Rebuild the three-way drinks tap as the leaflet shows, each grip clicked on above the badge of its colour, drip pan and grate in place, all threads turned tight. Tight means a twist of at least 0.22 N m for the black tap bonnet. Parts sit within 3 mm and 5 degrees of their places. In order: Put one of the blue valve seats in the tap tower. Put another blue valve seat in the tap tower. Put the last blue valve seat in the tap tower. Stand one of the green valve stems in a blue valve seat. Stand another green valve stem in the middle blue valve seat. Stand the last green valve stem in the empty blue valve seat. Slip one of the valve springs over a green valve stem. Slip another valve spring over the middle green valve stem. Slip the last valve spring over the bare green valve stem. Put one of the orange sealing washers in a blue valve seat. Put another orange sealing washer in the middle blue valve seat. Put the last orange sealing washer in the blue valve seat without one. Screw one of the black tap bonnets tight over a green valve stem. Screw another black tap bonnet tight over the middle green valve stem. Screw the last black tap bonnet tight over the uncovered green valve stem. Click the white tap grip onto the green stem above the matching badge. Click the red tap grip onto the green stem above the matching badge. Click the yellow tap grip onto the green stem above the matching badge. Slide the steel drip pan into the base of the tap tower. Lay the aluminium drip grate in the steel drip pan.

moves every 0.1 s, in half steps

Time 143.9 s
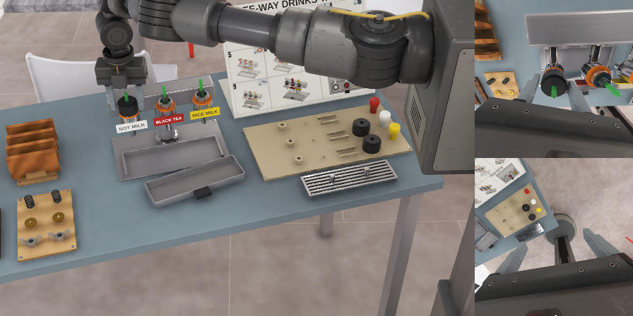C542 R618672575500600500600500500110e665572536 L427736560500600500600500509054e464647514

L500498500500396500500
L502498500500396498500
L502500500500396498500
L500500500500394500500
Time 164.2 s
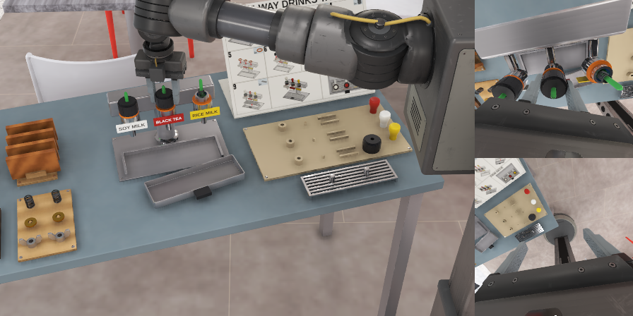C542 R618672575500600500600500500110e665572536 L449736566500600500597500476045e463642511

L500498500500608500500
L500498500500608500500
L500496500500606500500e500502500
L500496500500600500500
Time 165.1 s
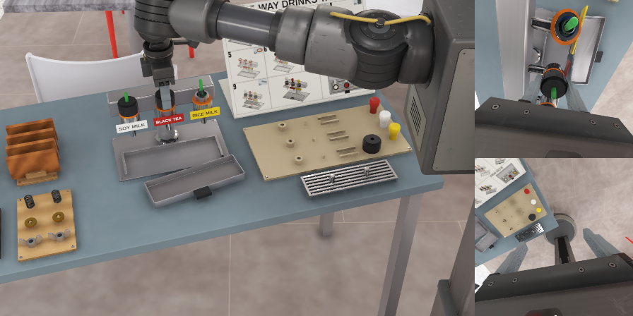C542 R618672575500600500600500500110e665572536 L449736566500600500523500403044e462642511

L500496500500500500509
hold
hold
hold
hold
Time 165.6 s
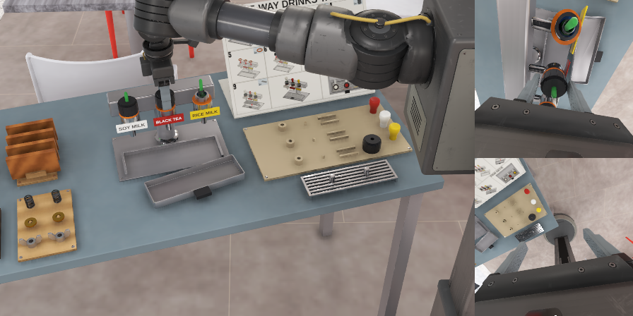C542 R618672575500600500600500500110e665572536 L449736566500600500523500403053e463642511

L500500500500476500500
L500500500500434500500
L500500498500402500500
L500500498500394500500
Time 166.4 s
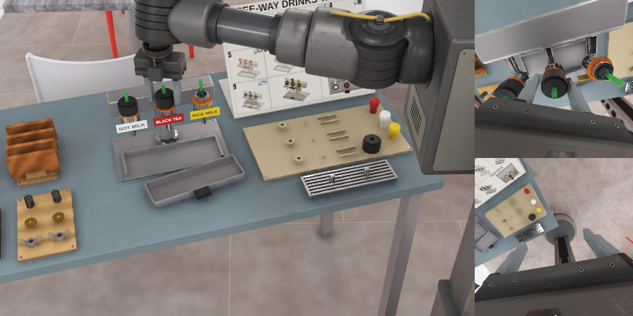C542 R618672575500600500600500500110e665572536 L449736566500600500599500489054e462645511

L502498498500392500500
L502498500502394500500
L500500500500394500500
L500500500500392498500
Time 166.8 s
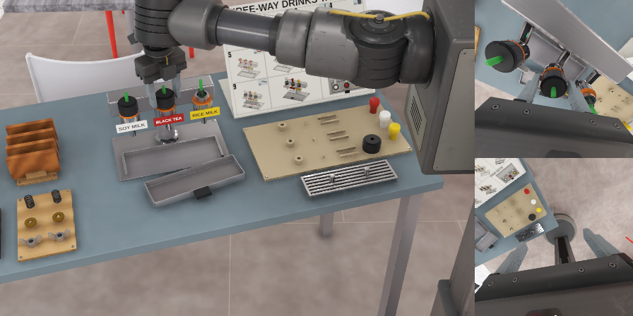C542 R618672575500600500600500500110e665572536 L449736566500600500577500564054e462646510

L500500500500392500500
L500500498500394500500
L502498500500394500500e498500502
L500498500500392500500
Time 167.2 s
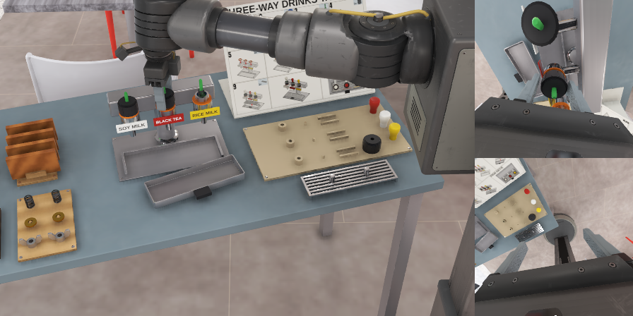C542 R618672575500600500600500500110e665572536 L449736566500600500506500600054e462647510

L502498500500394500500
L500502498500394500500
L500500500500392500500
L500500500500392498500
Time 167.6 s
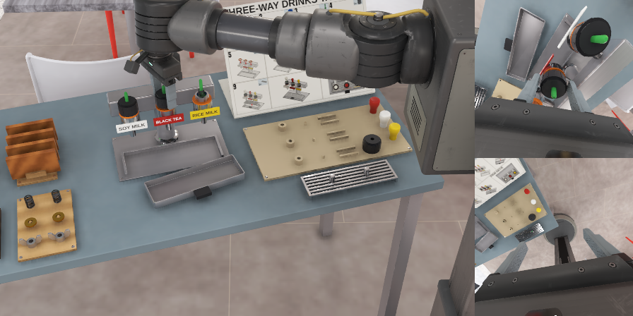C542 R618672575500600500600500500110e665572536 L449736566500600500433499574054e462648510

L500500500500392498500e500502500
L500500500500392500500
L502498500500392500500
L502498498500392500500
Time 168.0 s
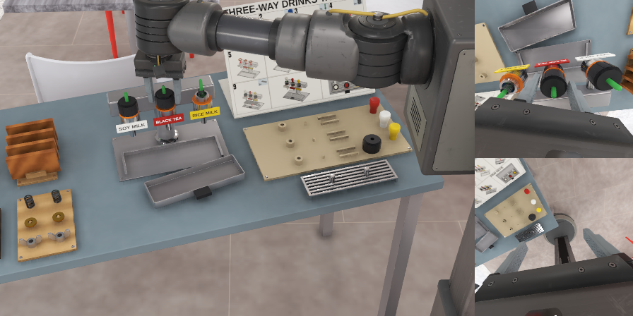C542 R618672575500600500600500500110e665572536 L449736566500600500400500501054e462649509

L500500500500394500500
L500500500500394498500e500500502
L500500500500418498500
L500500500500458500500
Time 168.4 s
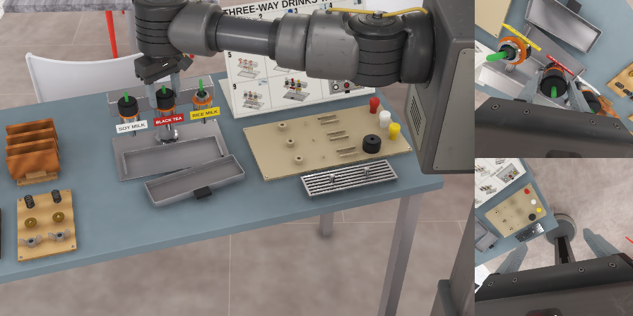C542 R618672575500600500600500500110e665572536 L449736566500600500424501435053e462650509

hold
L502498498
L502498498500502500460
L500500500500502500460
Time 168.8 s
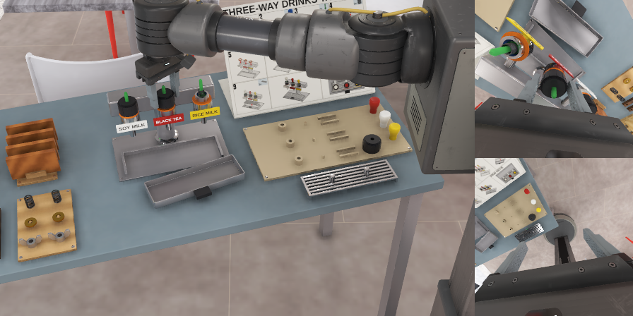C542 R618672575500600500600500500110e665572536 L449736566500600500428500431053e462650509

L500502500500500500460
L500500500500500500460
L500500498500500500490
L500500500500500500490
L500500500500500500490
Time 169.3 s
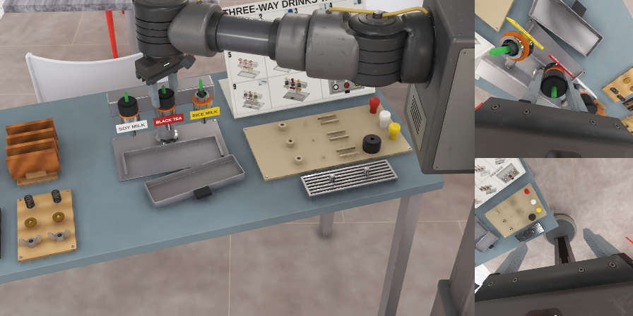C542 R618672575500600500600500500110e665572536 L449736566500600500428500431044e462650509

hold
L500500500500524500500
L500500500500566500500
L500500498500596500500
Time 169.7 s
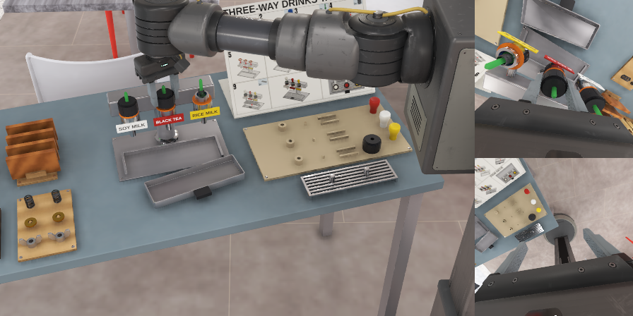C542 R618672575500600500600500500110e665572536 L449736566500600501409500458044e462650509

L500500498500608500500
L500500498500608500500
L500500500500606502500e499490504
L500500500500606502500
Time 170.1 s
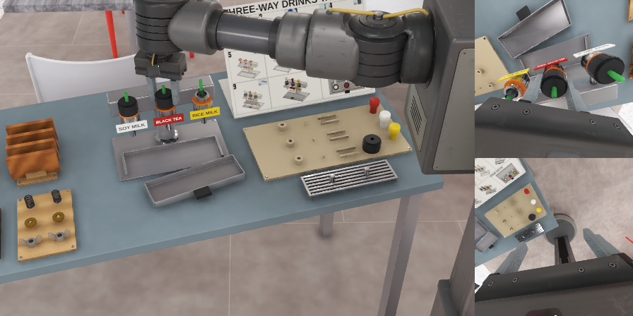C542 R618672575500600500600500500110e665572536 L449736566500600500407500537044e462649510

L500500500500606500500
L498500500500606500500
L498500500502608502500
L498500500502606502500
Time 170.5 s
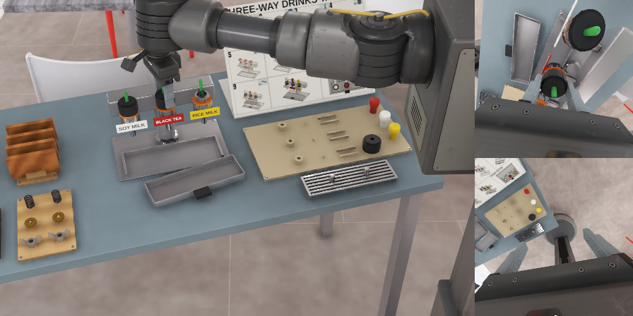C542 R618672575500600500600500500110e665572536 L449736566500600500461500592044e462648510

L498500500502608500500
L498500500502608500500e498488500
L498500500502608502500
L498500500502606502500
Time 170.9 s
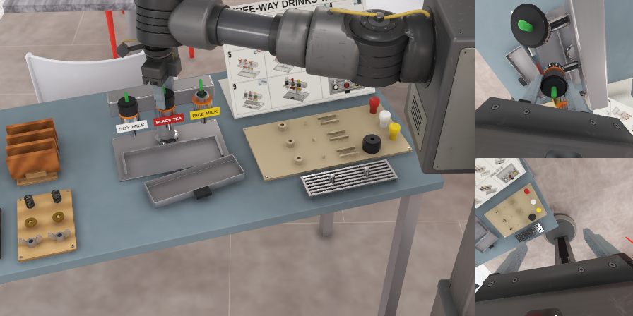C542 R618672575500600500600500500110e665572536 L449736566500600500540500592044e462646511

L498500500502608500500
L498498500502608500500
L498498502502608500500
L498498502502608500500
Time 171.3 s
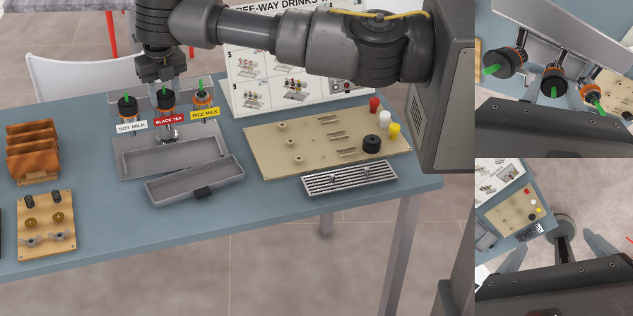C542 R618672575500600500600500500110e665572536 L449736566500600500594500534044e462646510

L500498502502608500500
L500498502500606500500e502490502
L500498502500608500500
L500498502500608500500
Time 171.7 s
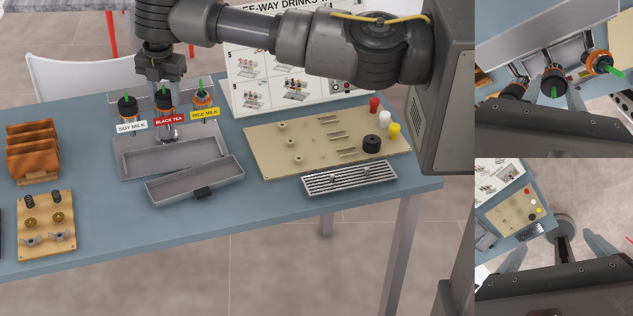C542 R618672575500600500600500500110e665572536 L449736566500600500590500456044e462644511

L500498500500608500500
L500498500500606500500e502490502
L500498500500606500500
L500498500500582500500
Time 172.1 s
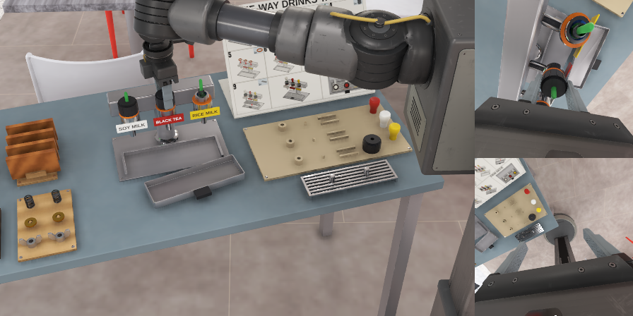C542 R618672575500600500600500500110e665572536 L449736566500600500533500406044e462643511

L500498500500542500500
hold
hold
L500498500500500500510
